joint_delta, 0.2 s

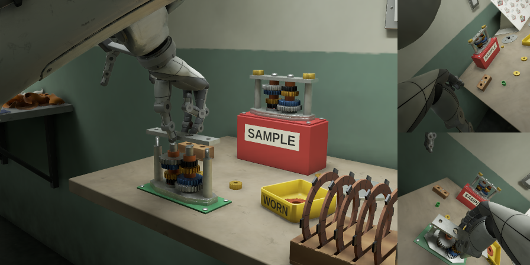R joints 116 27 -83 94 -99 69 -105, 511 174 123, 0 0 -100, 92 39 0, 24, tips 15 31 134, 26 71 136, 7 72 135, -11 46 60. L joints 18 85 20 125 84 -95 37, 500 480 189, 0 0 -100, -100 0 0, 104, tips 9 10 133, 25 -112 135, 6 -113 135, -11 -113 131. Torso joints 505. Camera 236 -559 303, 38 90 -23, 92 -39 -1

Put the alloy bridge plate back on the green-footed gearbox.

R502492495496497508521485t500515496i499491498m500494498r500499500
